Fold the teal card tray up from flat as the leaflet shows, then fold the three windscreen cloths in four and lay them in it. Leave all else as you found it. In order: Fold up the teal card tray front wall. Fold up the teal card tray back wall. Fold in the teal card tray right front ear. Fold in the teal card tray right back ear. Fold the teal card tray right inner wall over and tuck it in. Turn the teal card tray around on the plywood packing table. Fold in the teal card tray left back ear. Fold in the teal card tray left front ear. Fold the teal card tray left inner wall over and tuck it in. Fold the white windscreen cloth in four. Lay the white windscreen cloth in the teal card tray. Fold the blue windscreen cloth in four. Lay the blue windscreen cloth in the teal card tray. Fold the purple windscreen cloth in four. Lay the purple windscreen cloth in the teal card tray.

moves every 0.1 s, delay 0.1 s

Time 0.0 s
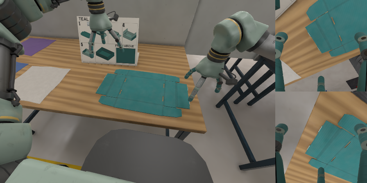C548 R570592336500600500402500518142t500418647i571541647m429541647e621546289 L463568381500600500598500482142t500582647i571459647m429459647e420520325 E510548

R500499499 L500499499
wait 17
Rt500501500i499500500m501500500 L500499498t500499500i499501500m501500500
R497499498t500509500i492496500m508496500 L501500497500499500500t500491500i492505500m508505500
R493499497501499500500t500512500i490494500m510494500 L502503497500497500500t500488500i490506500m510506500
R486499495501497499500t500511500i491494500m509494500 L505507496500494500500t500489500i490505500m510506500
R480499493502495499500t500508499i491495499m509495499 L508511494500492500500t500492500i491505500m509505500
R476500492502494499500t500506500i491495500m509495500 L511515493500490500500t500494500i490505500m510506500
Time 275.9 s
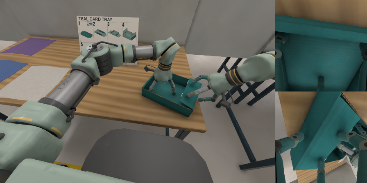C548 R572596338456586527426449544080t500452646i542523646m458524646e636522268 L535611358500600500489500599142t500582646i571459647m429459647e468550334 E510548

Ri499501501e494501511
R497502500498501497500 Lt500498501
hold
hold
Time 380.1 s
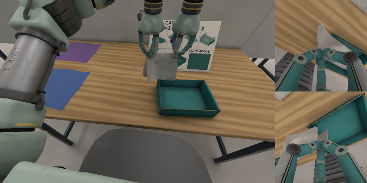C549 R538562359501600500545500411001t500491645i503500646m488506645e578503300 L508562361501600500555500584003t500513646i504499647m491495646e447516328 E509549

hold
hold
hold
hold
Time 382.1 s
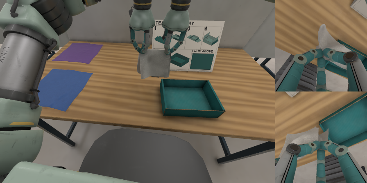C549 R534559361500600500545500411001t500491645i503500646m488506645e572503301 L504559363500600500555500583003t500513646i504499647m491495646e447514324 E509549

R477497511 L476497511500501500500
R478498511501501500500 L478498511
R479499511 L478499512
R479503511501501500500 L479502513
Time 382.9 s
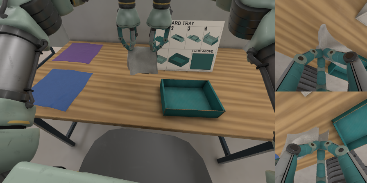C549 R520561369500600500543500410001t500491645i503500646m488506645e553510307 L490561372500600500557501582003t500513646i504499647m491495646e440515324 E509549

R483521511 L483521513
R488522507 L487522509
R492523503 L491522505500501500500
R496523498 L495522499
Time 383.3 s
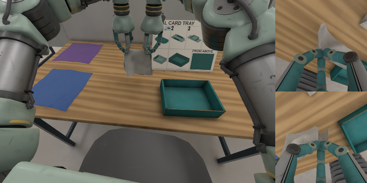C549 R516568373500600500542500409001t500491645i503500646m488506645e546516309 L486568375500600500557500582003t500513646i504499647m491495646e437519325 E509549

R498524492 L498523493
R499524487 L498523488
R499523483 L499523484
R499521480501501500500 L498521481501500500500
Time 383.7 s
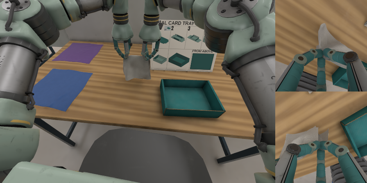C549 R515575371500600500542500409001t500491645i503500646m488506645e552517310 L485575373500600500558500582003t500513646i504499647m491495646e433524326 E509549

R498519479502501500500 L498519479502500499500
R498516477503501500500 L498517477503500499500
R498514475504500500500 L498515476504500499500
R498513473504500500500 L498513475504500499500
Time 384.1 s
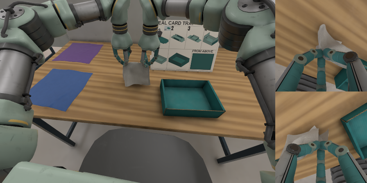C549 R514581365501600502542502409001t500491645i503500646m488506645e560516309 L484581367501600503558498582003t500513646i504499647m491495646e426528325 E509549

R498513472505500500500 L497512473504500500500e481515498
R497513472504500500500 L497512473504500500500
R497513473504500500500 L497513473504500500500
R497514474505500500500 L497514474505500499500
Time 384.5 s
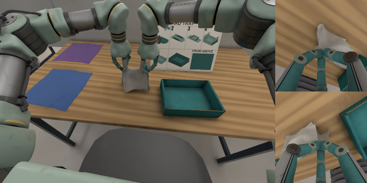C549 R513585357501600507542506409001t500491645i503500646m488506645e566514308 L483585360501600507558494581003t500513646i504499647m491495646e420532325 E509549

R497514475505500500500 L497514475505500499500
R498515475506500500500 L498515475506500499500
R497515475506500499500 L498515475506500499500
R498516476507500499500 L498516476507500499500
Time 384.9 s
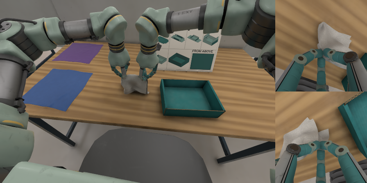C549 R512590350501599513542511410001t500491645i503500646m489506645e570513308 L482590353502599513558488581003t500513646i504499647m491495646e415535323 E509549

R498516476507500499500 L498516476507500499500
R498516476507500499500 L497516477507500499500
R498516476507500499500 L498516476507500499500
R498517476506500499500 L497517476506500499500
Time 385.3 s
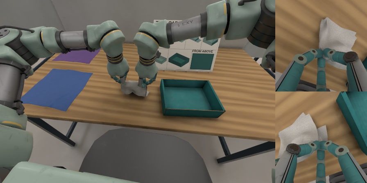C549 R511595344503598520542517411001t500491645i503500646m489506645e571513307 L481595347503598520558482580003t500513646i504499647m491495646e411539322 E509549

R498517476506500499500 L498517476506500499500
R497517476506500500500 L498516477506500499500
R497517476506500500500 L498516477506500499500
R497516476506500500500 L498516476506500500500
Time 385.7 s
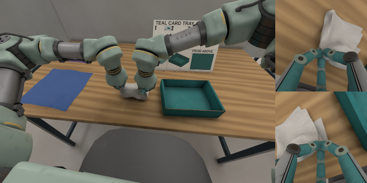C549 R511601337503596526542523412001t500491645i503500646m489506645e571514308 L481601340504596526557476578003t500513646i504499647m491495646e409542322 E509549

R498516476505499499500 L498517476505500500500
R498516477505500499500e489503503 L498517476505500500500
R498517477505500499500e487503503 L498517477505500499500
R498517477505500499500 L497516477505500499500
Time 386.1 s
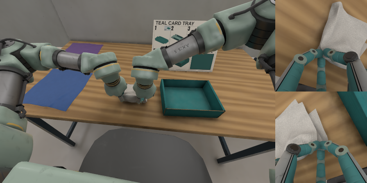C549 R510606331504595532542527413001t500491645i503500646m489506645e568514308 L480606334504595532557472577003t500513646i504499647m491495646e408546322 E509549

R498515478505500500500 L497515478505500499500
R498512482504500500500 L498512482
R499509486503500500500 L499509486503500500500
hold
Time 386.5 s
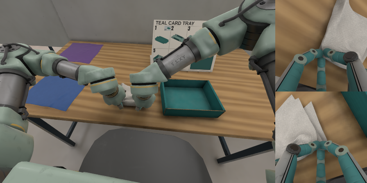C549 R509610325504593536542531415001t500491645i503500646m489506645e564515309 L479610328505593536557468576003t500513646i504499647m491495646e409548322 E509549

hold
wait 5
R502499499 L502499499
hold
hold
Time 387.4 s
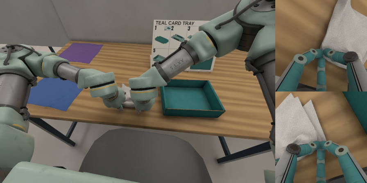C549 R509611324505593537543531415001t500491645i503500646m489506645e563516310 L479611327505593537557467575003t500513646i504499647m491495646e409549323 E509549

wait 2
Ri477489482 Li476512481m523513484
Rt500506495i487495489m513494491 Lt500491494i486506488m514507490
Rt500489500i508507498m496503499 Lt500507499i507494497m495497498
Rt500480502i523515501m484510502 Lt500518501i522486500m482489501
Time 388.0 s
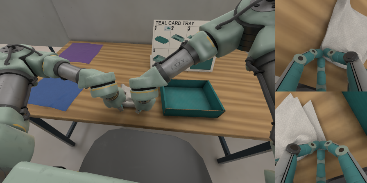C549 R509611324505593537543531415004t500489644i505500645m488507644e564516310 L479611327505593537557467575004t500514644i506499645m491495644e409549323 E509549

Rt500477503i525517501m482511502 Lt500521502i525484501m479488502
Rt500485502i522514502m485509502 Lt500514502
Ri510506501m493504501 Li509494501m493496501
Ri503502500m498501500
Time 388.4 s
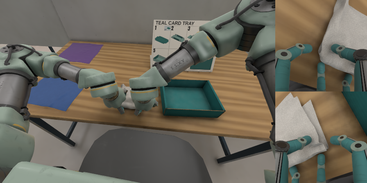C549 R509611324505593537542531415051t500467647i529517646m471517647e564516310 L479611327505593537557467575050t500533647i529484646m471484646e409549323 E509549

Ri499500500
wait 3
R501498498 L500498498
R500497494 L498497495
R499493489 L495495492
R499484487 L492491492
R500476488 L493490494
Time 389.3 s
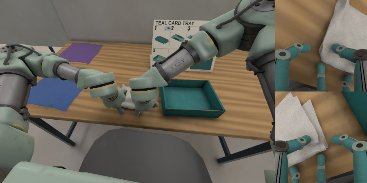C549 R509610323505593537543531415050t500467647i529517646m471517646e563515309 L478611326505593537557467575051t500534647i529483647m471483647e408548322 E509549

R501478492
L498495498
R501493498
hold
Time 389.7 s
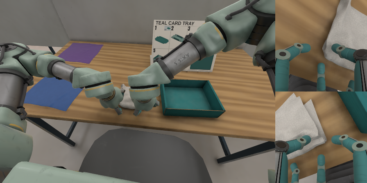C549 R509605321505593537542532415050t500467647i529517646m471517646e564511308 L477609325505593537557467575051t500534647i529483647m471483647e407547321 E509549

hold
hold
R501493499499499500500 L499496499499500500500
R502487499497498500500 L497492500498500500500
R503477501494497499500 L493485501495500501500
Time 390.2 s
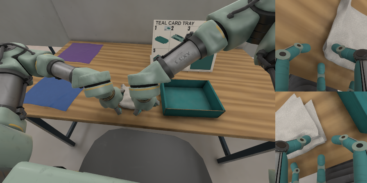C549 R509604321505593536543531415050t500467647i529517646m471517646e565510307 L476608325505593536557468576051t500534647i529483647m471483647e406547321 E509549

R504469502490495499500 L489479503493500501500
R507465505488494500500 L486475504491500502500
R511466507487493501500 L483474506489500502500
R517468512487492501500 L482475509488500502500
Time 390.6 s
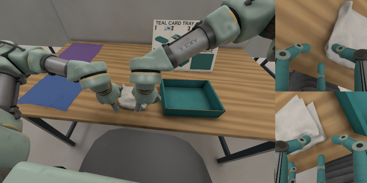C549 R510596322504596528547522415050t500467647i529517646m471517646e571506304 L473603326504595530557474578051t500534647i529483647m471483647e401543318 E509549

R522471517487492501500 L482476512487500502500
R529474523487492501500 L482477516486500501500
R534477528488492501500 L482478519486500501500
R539482532488492501500 L481480522486500502500
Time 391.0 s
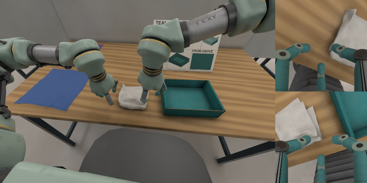C549 R516587327501599514554511416050t500467647i529517646m471517646e581505301 L467596330502599516558485580051t500534647i529483647m471483647e396539314 E509549

R541486534489492500500 L482483524487500502500
R536491530491494500500 L485487521489500502500
R529494524493495500500 L489490516492500501500
R518497514 L494494509
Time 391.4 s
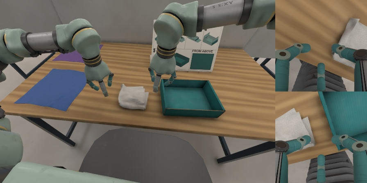C549 R528583337500600503560502420050t500467647i529517646m471517646e587507300 L462592336500600503558498582051t500534647i529483647m471483647e395536312 E509549

L497496504
hold
R502499499
hold
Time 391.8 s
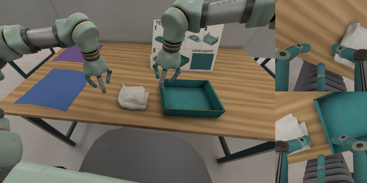C549 R531583339500600501561500421050t500467647i529517646m471517646e587508300 L460591338500600500558500582051t500534647i529483647m471483647e395536312 E509549

hold
R498499502500497500500t500502499i498498499m502498499 L500498499
R494499505500494500500t500509498i490494497m510494497 L499498499
R487501510500488500500t500503499i497498499m503498499 L496497499500501500500
R481502515500483500500t500509498i489494497m511494497 L494497500500502500500
R477505519500478500500t500497501i504502502m497502502 L492496500
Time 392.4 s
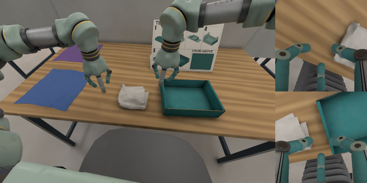C549 R529583341500600500566500425038t500472645i523513645m477513645e584509302 L460590338500600500558500581051t500534647i529483647m471483647e394536312 E509549

R475506521500476500500i504502502 L491495500500502500500
R474509521500474500500t500495502 L490495500500502500500
R474510520500474500500 L490495500500503500500
R474511519501474500500 L490495500
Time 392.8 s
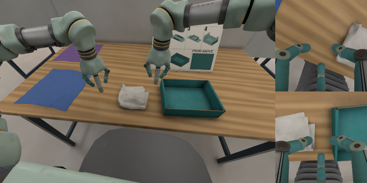C549 R521585347501600500583500444043t500470646i526515646m475515647e575512306 L457590338500600500560500580051t500534647i529483647m471483647e392535310 E509549

R474512517501474500500 L490495500500503501500
R475513516501473500500 L491495500
R475515514500473500500 L491495501500503501500
R476516513500473500500 L491495501500503500500
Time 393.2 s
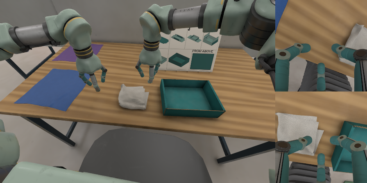C549 R513589353501600500595499468044t500470647i526515646m474515647e566517310 L454589339500600500562500578051t500534647i529483647m471483647e391534308 E509549

R476517511500474501500 L490495501
R476518510500474501500 L490495500500502500500
R477520509500474501500 L490495500500502500500
R478523509501474500500 L491495500500503500500
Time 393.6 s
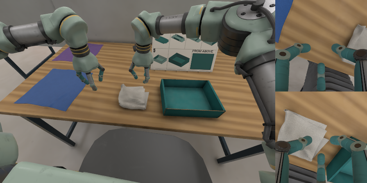C549 R506595357500600500600500495044t500470647i526515646m474515647e558522312 L450587339500600500564500577051t500534647i529483647m471483647e389534306 E509549

R479526508501474500500 L491495500
R479528507501474500500 L491495500501503500500
R480528505500475500500 L491495500
R484523504500480500500 L493496500
